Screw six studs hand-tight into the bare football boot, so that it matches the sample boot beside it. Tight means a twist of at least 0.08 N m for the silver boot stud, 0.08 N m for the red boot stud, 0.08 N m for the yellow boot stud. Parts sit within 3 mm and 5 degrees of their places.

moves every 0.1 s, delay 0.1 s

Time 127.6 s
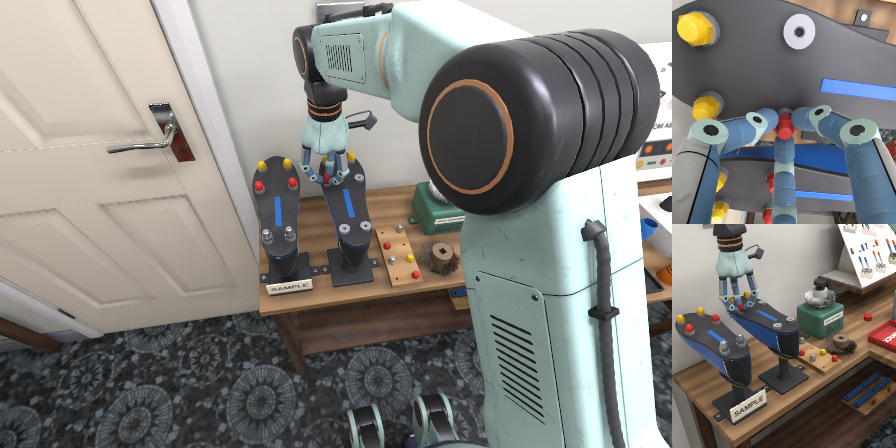C551 R493611371500600500477500403015t500486647i513508647m486508647e530528295 E491552

R500500500500547500500t500508495i490494494m510493494
R500500500500556500500t500512494i486493492m514491492
R500500500500557500500t500511495m512492493
R500500500501558500500i487494493
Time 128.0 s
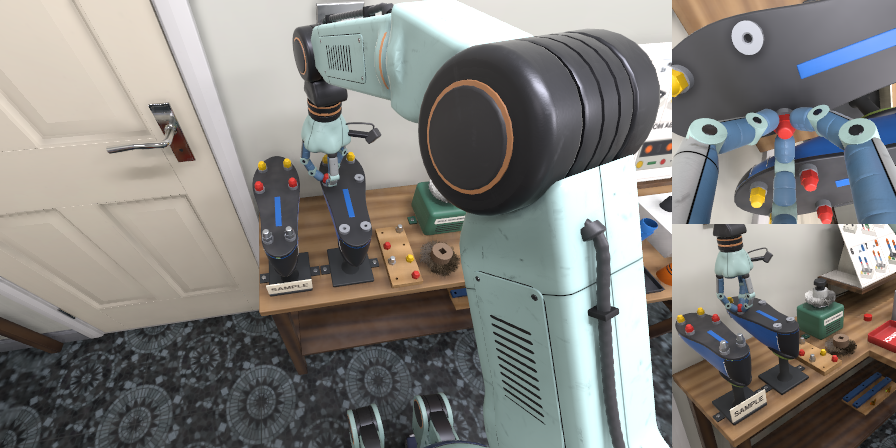C551 R493611371500600500427500432013t500487646i513507646m488508646e530528295 E491552

R500500500501557500500
R500499500500558500500t500509496m511492493
R500500501500558500500
R500500501500558500500
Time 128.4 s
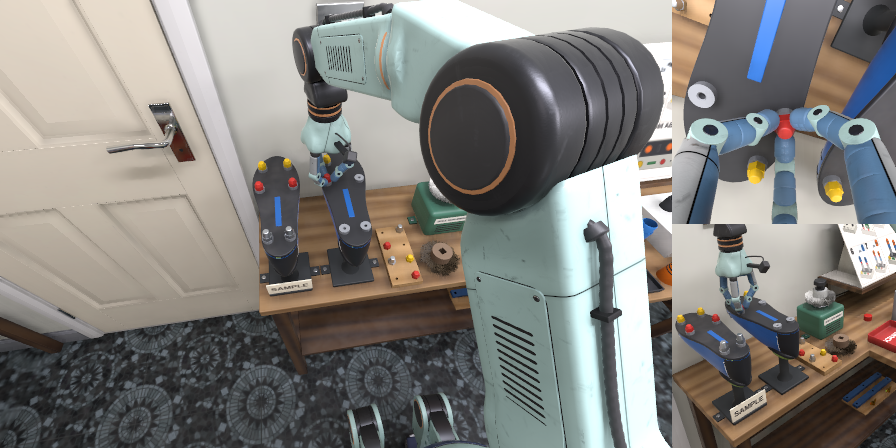C551 R494611371500600500401500512012t500487646i513507646m488508646e530528295 E491552

R500499501500558500500
R500500501500557500500
R500500501501558500500
R500499501501559500500
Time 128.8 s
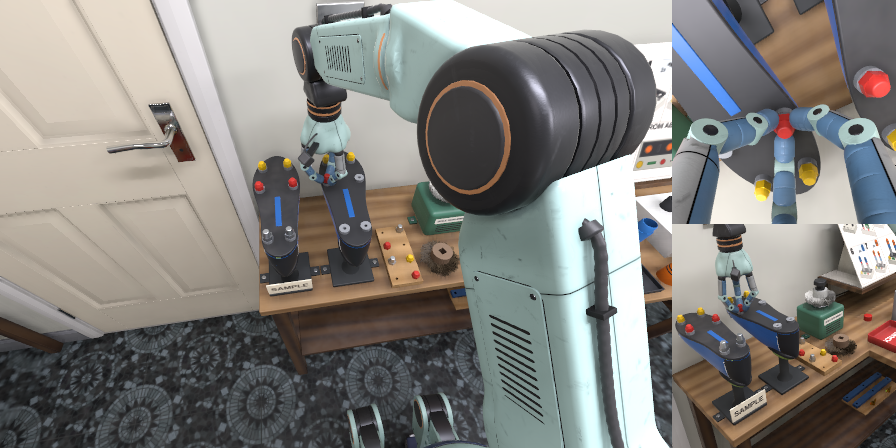C551 R493611371500600499444501583012t500486646i513506646m488507646e530528295 E491552

R500499501501557500500
R500500501501557500500
R500500501501558500500
R501499501501558500500
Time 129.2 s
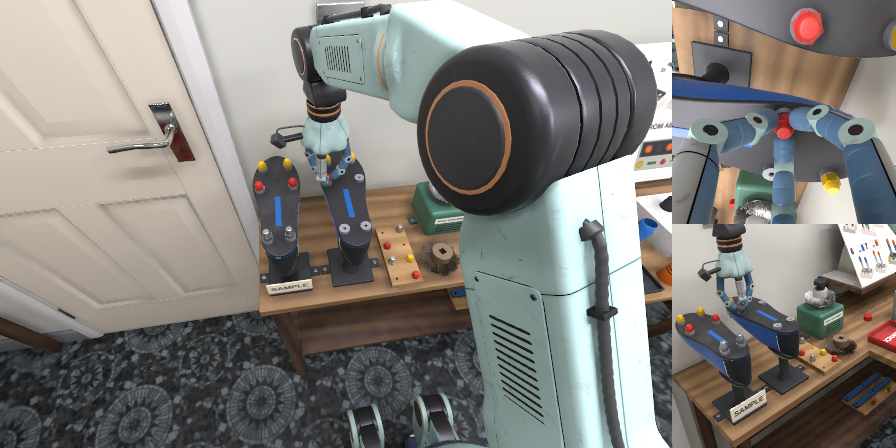C551 R493611371500600500528500596012t500486646i513506646m488507646e530528295 E491552

R501499501501558500500
R501500501501558500500t500511495i487496493m511492494
R501500501501557500500
R501499501501558500500
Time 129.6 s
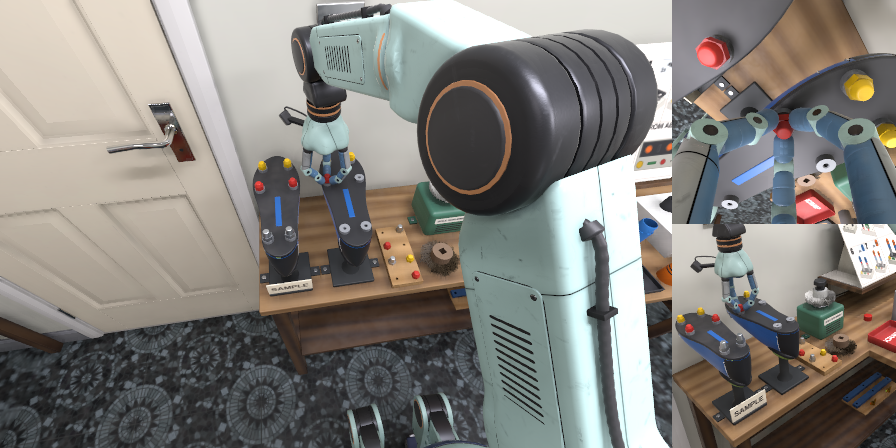C551 R493611371500600500591500542012t500486646i512506646m487507646e530528295 E491552

R501499501501558500500
R501500500501558500500
R501500500500554500500i489494494m513493493
R501499500500534500500
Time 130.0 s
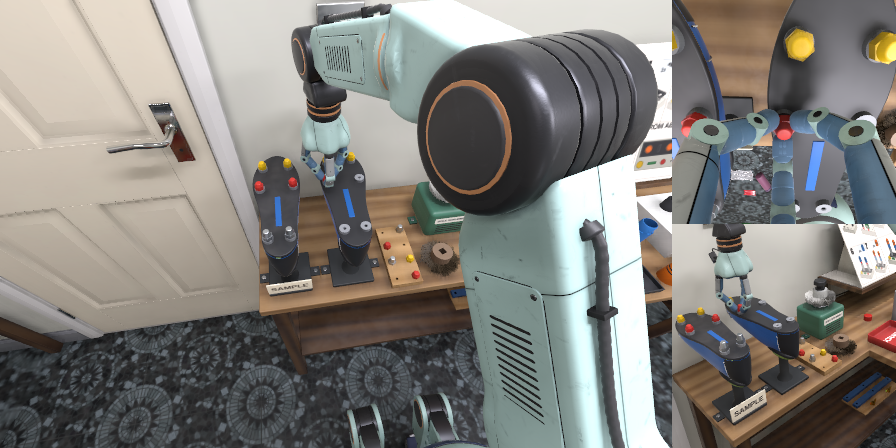C551 R493611371500600500591500458012t500487646i511508645m486506646e530528295 E491552

R501499500500512500500
hold
hold
Rt500505498i494497497m507497497
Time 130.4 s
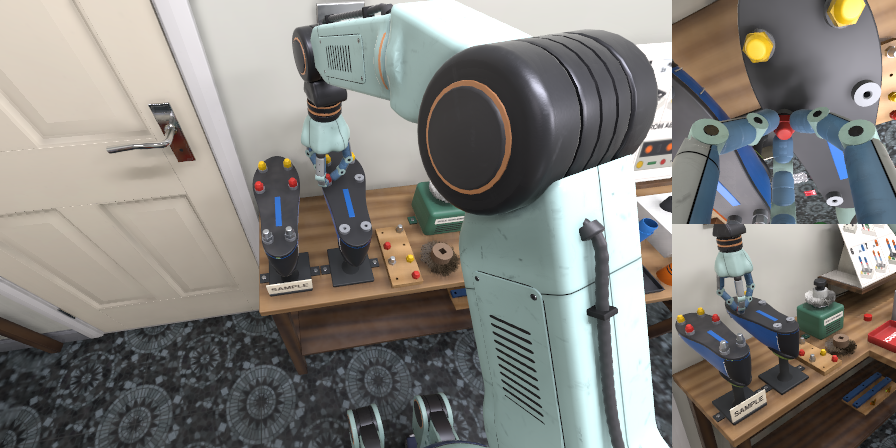C551 R493611371500600500574500432012t500487646i511508646m487507646e530528295 E491552

R500500500500498500500t500500499i500500501m501500500
R500500500500493500500t500498500i502501500m498501500
R500500500500487500500t500496500i504502500m496502500
R500500500500470500500
R500500500500452500500i502501500
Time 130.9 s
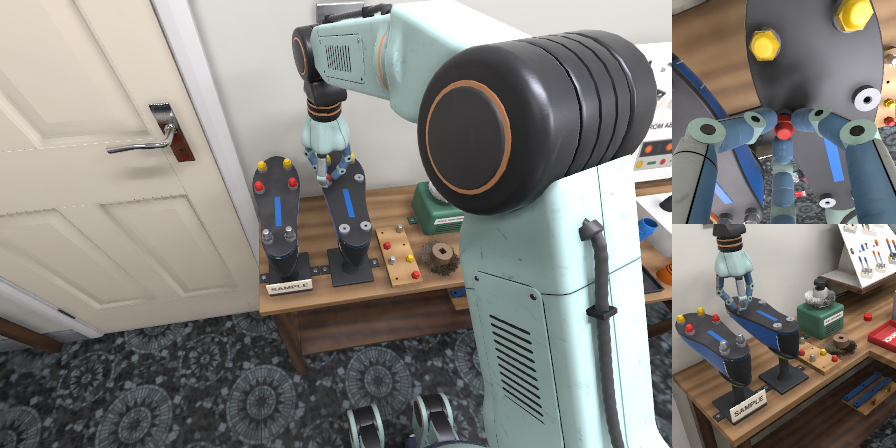C551 R493611371500600500580500440017t500484646i513509646m484508647e530528295 E491552

R500500500500445500500t500498500m500501500
R500500500500443500500t500498500i501500500
R500500500500443500500
R500500500499443500500i502500500m500501500
